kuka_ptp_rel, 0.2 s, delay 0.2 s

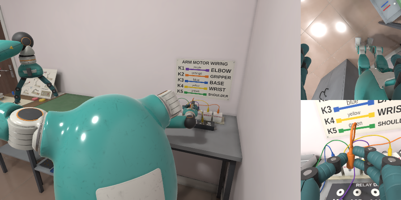R joints 75 -1 126 131 40 -84 10, 352 -602 974, 78 -62 -2, -62 -78 -12, 5, tips 0 -12 145, 12 10 146, -12 10 146. L joints 115 82 -61 112 -58 109 -27, 366 244 1179, 0 0 -100, 0 -100 0, 126, tips 0 75 145, 12 -74 147, -12 -74 147. Torso joints 461. Base. Camera -541 104 1453, 85 -39 -36, -42 -91 -1

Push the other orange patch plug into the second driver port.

R: PTP_REL {A1 -1.19, A2 -1.27, A3 0.83, A4 -5.80, A5 4.52, A6 5.97, A7 -9.48}
R: GRIP(0.0)
L: PTP_REL {A1 0.02, A2 0.05, A3 0.02, A4 0.01, A5 0.02, A6 0.02, A7 -0.01}
